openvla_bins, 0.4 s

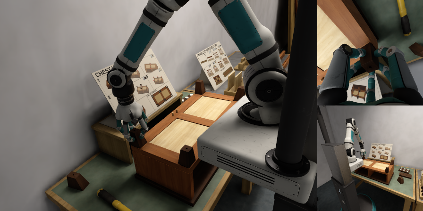R -92 113 896, 16 85 50, -81 -17 56, 38, tips 0 -30 145, 27 -8 145, 9 24 144, -11 23 145, -27 -8 145. Base. Camera 1457, -11 -88 -46

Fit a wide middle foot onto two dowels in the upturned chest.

119 102 114 127 119 123 99 128 119 130 137 124 129 138 135 130 119 135 129 119 125 129 128 128 128
